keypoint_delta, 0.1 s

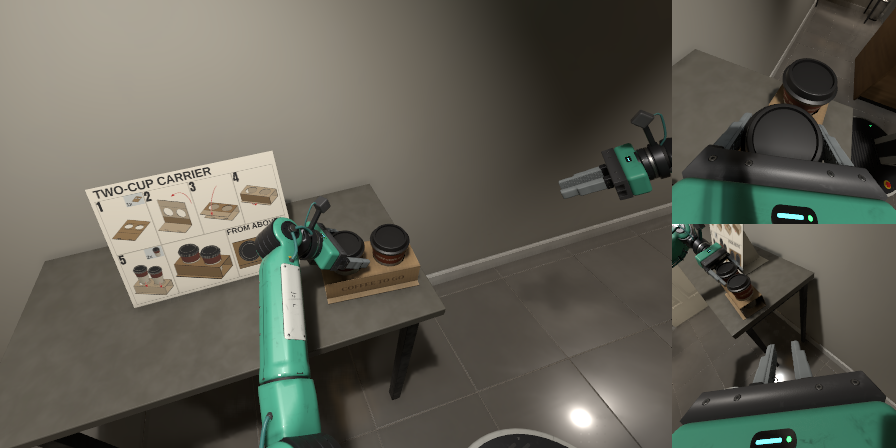R 471 468 542, -75 62 25, 33 1 95, 22. L 4 589 496, 68 62 39, 50 0 -87, 92. Base. Camera 689, -4 71 70, 100 6 0

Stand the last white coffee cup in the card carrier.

R500500500 L500500501496501507503501493
